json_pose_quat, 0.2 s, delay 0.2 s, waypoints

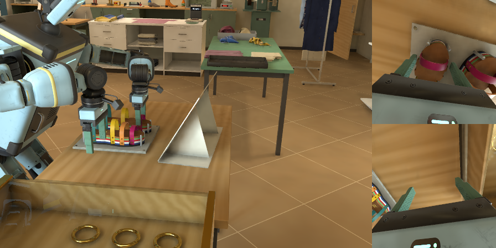R 398 -345 165, 0 0 -100, 0 -100 0, 101. L 416 144 70, -2 6 -100, 1 -100 -6, 83. Base. Camera 803 -1373 636, -11 93 -35, 99 13 2
{"right": {"position": [0.398, -0.345, 0.165], "rotation": [0.002, -1.000, 0.002, -0.002], "gripper": 0.101}, "left": {"position": [0.416, 0.144, 0.070], "rotation": [0.032, -0.999, -0.003, 0.008], "gripper": 0.083}, "base": [0.000, 0.000, 0.000]}

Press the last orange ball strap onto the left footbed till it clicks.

{"left": {"position": [0.417, 0.144, 0.083], "rotation": [0.030, -1.000, -0.004, 0.006]}}
